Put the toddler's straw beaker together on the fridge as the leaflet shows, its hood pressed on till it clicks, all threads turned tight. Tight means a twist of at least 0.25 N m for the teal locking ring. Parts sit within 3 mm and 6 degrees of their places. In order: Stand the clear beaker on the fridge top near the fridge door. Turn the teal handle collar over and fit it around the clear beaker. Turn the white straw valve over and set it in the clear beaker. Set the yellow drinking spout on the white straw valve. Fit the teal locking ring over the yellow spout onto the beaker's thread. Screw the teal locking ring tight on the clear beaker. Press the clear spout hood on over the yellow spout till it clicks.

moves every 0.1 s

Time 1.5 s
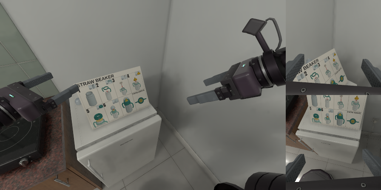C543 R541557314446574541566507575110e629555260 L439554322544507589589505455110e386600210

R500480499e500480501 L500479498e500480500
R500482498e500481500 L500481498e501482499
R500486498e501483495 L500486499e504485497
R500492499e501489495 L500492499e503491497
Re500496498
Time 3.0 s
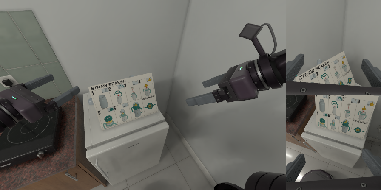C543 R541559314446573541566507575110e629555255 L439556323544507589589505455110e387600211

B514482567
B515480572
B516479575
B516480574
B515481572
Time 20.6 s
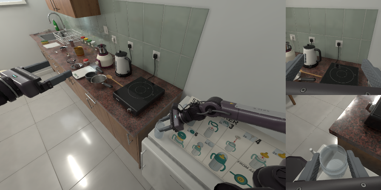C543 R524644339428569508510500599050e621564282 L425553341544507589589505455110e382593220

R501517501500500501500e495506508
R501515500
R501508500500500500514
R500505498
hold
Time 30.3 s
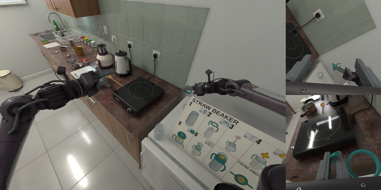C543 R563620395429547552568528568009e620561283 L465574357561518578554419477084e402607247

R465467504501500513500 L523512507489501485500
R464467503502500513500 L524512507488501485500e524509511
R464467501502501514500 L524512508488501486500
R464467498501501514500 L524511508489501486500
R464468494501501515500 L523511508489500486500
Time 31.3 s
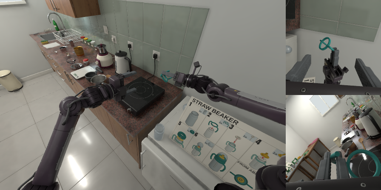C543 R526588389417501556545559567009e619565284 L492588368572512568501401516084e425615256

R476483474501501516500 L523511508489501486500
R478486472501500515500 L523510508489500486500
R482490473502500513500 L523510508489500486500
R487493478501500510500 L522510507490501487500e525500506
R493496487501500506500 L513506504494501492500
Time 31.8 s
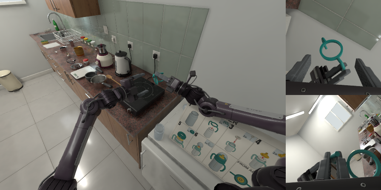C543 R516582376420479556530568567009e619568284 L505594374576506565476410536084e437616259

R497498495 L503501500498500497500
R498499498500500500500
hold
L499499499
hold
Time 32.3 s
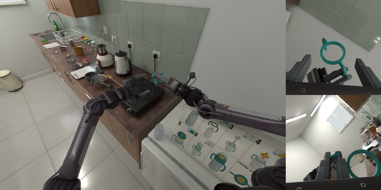C543 R515581375421478556529568568009e619568284 L506595374576505565474411538084e439616259

L503499501500499498500
L509500505500498496500
L514502509500498495500
L517501512500498495500
L517500513500499496500
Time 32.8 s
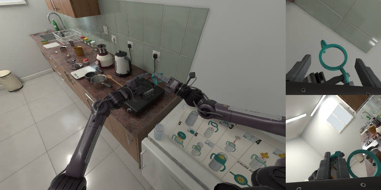C543 R515581375421478556529568567009e618568284 L512596379574500567467413537084e444615261

L516499512
L512499509500500499460
L505498504500499500460
L500499499500499500460
hold
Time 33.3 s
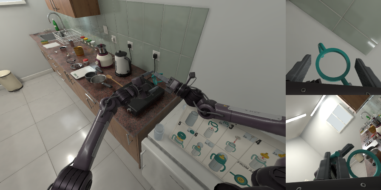C543 R515582375421478556529568568009e618568283 L517596383574499568465414537077e447612264

L499499498500500500460
L499499499500500500460
L499499499500500500490
L499499498500500500490
L499499498500500500490
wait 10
L499498498
hold
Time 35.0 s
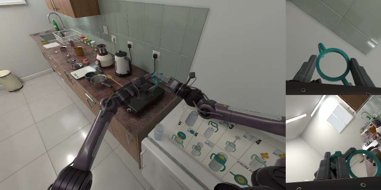C543 R515581375421477556529568568009e618568284 L517596383574499568465414537063e447612264

hold
hold
R499499498500500499519
hold
hold
R500500498
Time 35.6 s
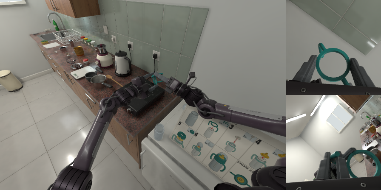C543 R515581375420478556529568567010e618568283 L517596383574499568465414537063e447612264

hold
hold
hold
hold
R503500495
R511502489
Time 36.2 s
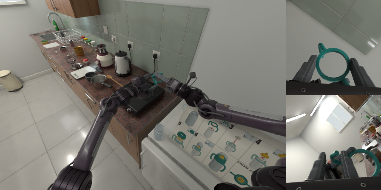C543 R516582375420478556529568567028e619568283 L517596383574499568465414537063e447612264

R517504485
R520505483
R516504487500501499500 L496501496501501502500
R507502495499502496500 L489507494502501507500
R501500500499502494500 L482512493504501511500
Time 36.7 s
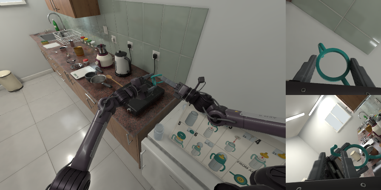C543 R524584369421481558532568566028e622562277 L515597382574502567470412536063e444612264

R500499501499502493500 L478516491505502515500
R502499500498503493500 L478517489505503517500
R503499500498503493500 L480516488505502517500
R503499500498502493500 L483517487505502518500
R502499500498502493500 L484517487505502518500
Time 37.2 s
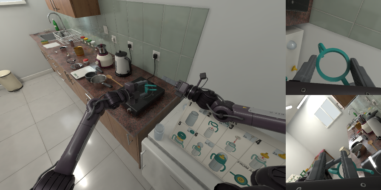C543 R526584370422493562544565563028e625557273 L504607377573519565500404528063e432613261

R502499501499503493500 L486515488504503517500
R501500500499503493500 L488515487504503517500e487498498
R502500500498503493500 L490514487505502518500
R502499500498502494500 L492514486505502518500
R502498500498502494500 L494513486505502517500
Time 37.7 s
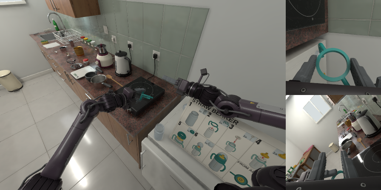C543 R527584371425505566554560558028e626554271 L499615370566538565534408519063e424612259

R503499500498503493500 L496513486505502517500
R503499500498503493500 L498512485505502517500
R502500500498502493500 L500510485505503517500
R502499500499502493500 L502510485505502518500
R502499500499503493500 L504509485505502518500
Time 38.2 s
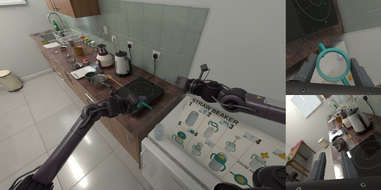C543 R529585372429516569565554554028e626552269 L498622363554552566563423509063e419611257

R503499500498503493500 L506508484505502517500
R502499500498503493500 L508507483505502517500
R502500500498503493500 L511507483505502517500
R502499500498502493500 L513507483505503517500
R503499500498502493500 L515506483505503518500
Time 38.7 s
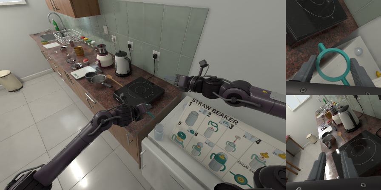C543 R531585373436528572574547548028e626551268 L504627355538561569585447500063e418609260

R503499500498503494500 L517505482505502518500
R502499499498503494500 L519503482505502517500
R502499499499502493500 L520503482505502517500
R503499500499502493500 L523502481505502517500
R503499500498503493500 L526502481505502517500
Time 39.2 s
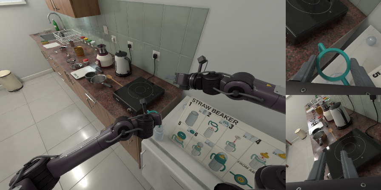C543 R533585374443537574582538543028e626552270 L515629346519564574598479493063e424604269

R503499500498503493500 L525501482504502516500
R503499500498503493500 L521500485503502513500
R502499500499502495500 L514499489502501509500
hold
R499499498500500499500 L500499498
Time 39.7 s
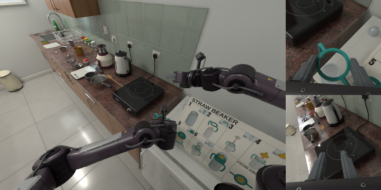C543 R534585375450544575587531539028e625553272 L524630340508564577599500490063e434601274

hold
hold
hold
hold
L500500499
L500500499
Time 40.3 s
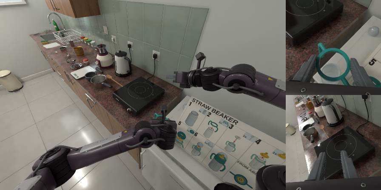C543 R534585375451545575587531539028e625553272 L525630340508564577599500490063e435601274

hold
hold
L499511500501501500500
L499524501
L498533501
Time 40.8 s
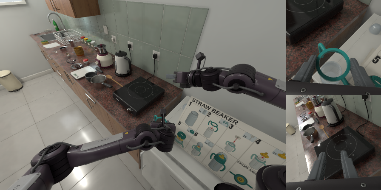C543 R534585375451545575587531539028e625553272 L525637341508563577599500489063e434598276

L498537499500501500500
L499532498
L499523498
L499514498
L499509498500500500515
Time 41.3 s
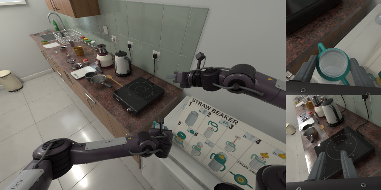C543 R534585375451545575587531539028e625553272 L524651340509563577599500488063e434595279

hold
L500501499
hold
hold
L499499498
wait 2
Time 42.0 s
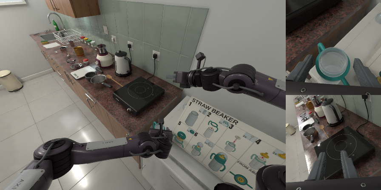C543 R534585375451545575587531539028e625553272 L525652340509563577599500489078e435595279

hold
R512504497499501499508 L499498498
R526508495499501497500 L499497498
R537511493499501496500 L500496497
R544514491498501496500e505484472 L500495496
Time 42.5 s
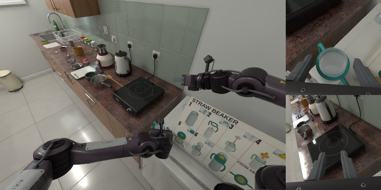C543 R547589373454548574589528537032e627548265 L525651340509563577599500489078e434595279

R548516489498501496500e503485471 L499495496e499503497
R547515488498501496500 L499496497
R546516487498501496500 L498496497
R546517487498500496500 L498495498
R546516486498500496500 L499496497
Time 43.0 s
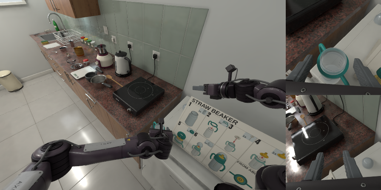C543 R573599367458554573591522535036e627539249 L524649339509563577599500489078e433596278

R545516484498501497500 L499496496
R545517483499501497500 L499495496
R545517483499501496500 L499495497
R544517482498501496500 L499496497
R544517482498501497500 L499496497
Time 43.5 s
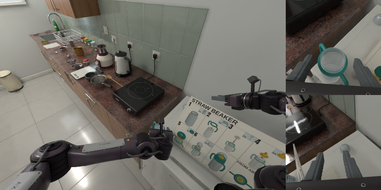C543 R598609359463559572593518533036e625532240 L524647338509563577599500489078e432596278

R543518481498501497500e499500493 L499495497
R543519479499501497500e499500495 L499495497
R542519478499501497500e499499498 L499496496
R541519477498501496500 L499496496
R540520477498501496500 L499496497
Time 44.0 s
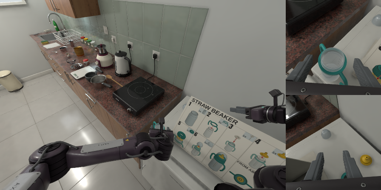C543 R622619348468563571594513531036e624531237 L524645337509563577599500489078e432597277

R540521476498501496500 L499496497
R538522475499501497500 L499496497
R537522473499501497500 L499495497
R535523472498501496500 L499495497
R533524470498501496500 L498496496
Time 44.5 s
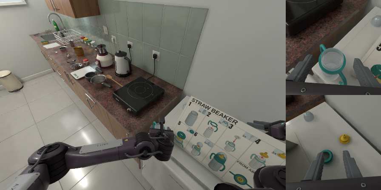C543 R643632334473567569595508529036e625533238 L524643335509563577599500489078e431597277

R530526468498501496500e504513501 L498496496
R527527467498501496500e504515500 L499495497
R522529465498501496500 L500495497
R516530464498501496500 L499496497
R509526468499501496500 L499496497
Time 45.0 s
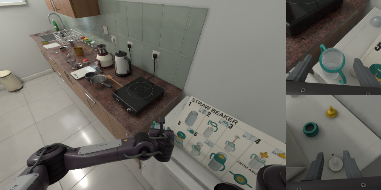C543 R656648316479571567596502528036e626539238 L523641334509563577599500489078e430598276

R504519475499501497500 L499496497
R500510485 L499497497
R499503494499500499500
hold
hold
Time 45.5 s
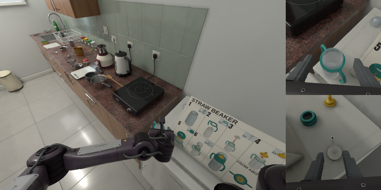C543 R657653311481573566596500527036e627541238 L523640334509563577599500489078e430598276

hold
hold
R499498499
R499498500
L499499499
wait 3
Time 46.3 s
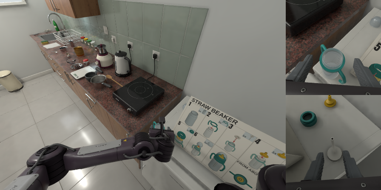C543 R657653312481573566596500527036e627541238 L523640334509563577599500489078e430598276

R497504504
R496511510
R495515515501500500500
R495517516
R495516515
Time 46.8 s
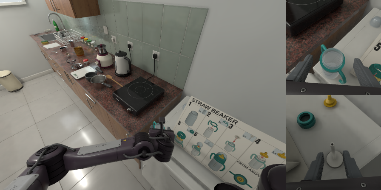C543 R655659318481572567596500527036e628547243 L523640334509563577599500489078e430598276

R496514512500500500464
R497508507
hold
hold
hold
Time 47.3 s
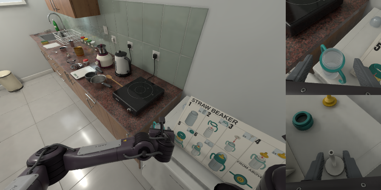C543 R654663322481572567596500527029e628550247 L523640334509563577599500489078e430598276

hold
R499499499
hold
hold
R499490499 L502491502500500494494
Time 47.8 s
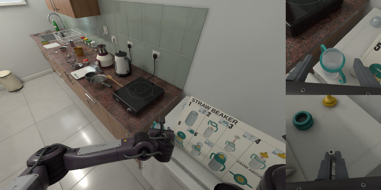C543 R654663322481572567596500527006e628550247 L524640334509563577599499488078e430598276

R498479500500501501500e499489488 L504484505500500488500
R492471505498501506500 L503481506500499487500
R485469511497502512500 L503481505500499487500
R481470516496502515500 L503481505501500486500
R480471520496503517500 L504481506501500487500
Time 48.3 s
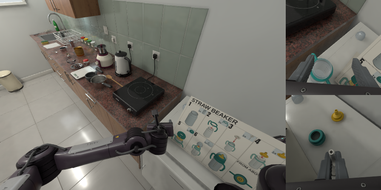C543 R648648328470571564595519524006e628543242 L526630338524558578596474489072e425597275

R477470521496503518500 L504480506500500487500
R475468521496503518500 L504481506500500486500
R474466521496503517500 L504481505501500486500
R472465521496502517500 L503480505501499487500
R470464521496502518500 L503480506500499487500
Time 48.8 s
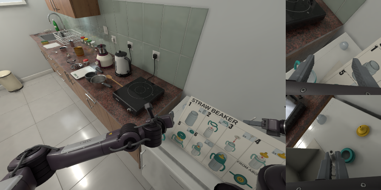C543 R634631340451563560585551515006e627541242 L529620342537550578587451490072e421597274

R469463522496503518500 L504480506500500487500
R468463521496503518500 L504480505500500487500
R467464520496503517500 L503480505500500486500
R465464520496503517500 L503481505501500486500
R463465519496503518500e502514502 L503480506501499487500
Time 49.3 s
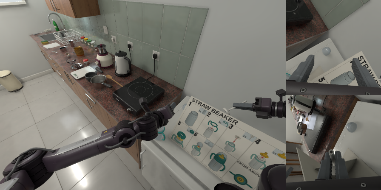C543 R615611352436549558563577505006e627542242 L531609345549539578571431490072e419598272

R462466518497503518500e502517501 L504480506500499487500
R461468517497503517500 L504480505500500487500
R459470516496502517500 L503480505501500487500
R458471515496503518500 L502480505501500486500
R457473514496503518500 L502480506500499486500
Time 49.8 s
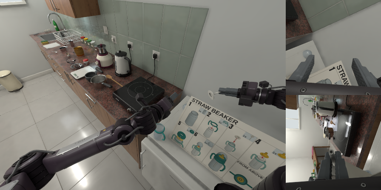C543 R593595361425530559534594495006e628550242 L533598349556525579552415490072e420600270

R455476512496503517500 L502479506500499487500
R454479510496503517500 L503479505501500487500
R453482509496503518500 L503480505501500487500
R451485508496503518500e500514513 L502480505500500486500
R451488506496503517500e500513514 L502480505500500486500
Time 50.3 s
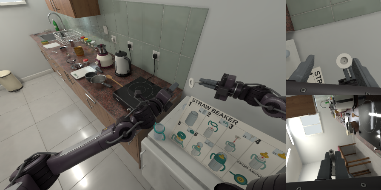C543 R568585367422510561501599485006e629558246 L535588353560510579529405490072e422602270

R458491503497503514500 L502479505501499487500
R467495501498502511500 L502481505501499488500
R482498499499501506500 L501488502500500492500
hold
R499499498
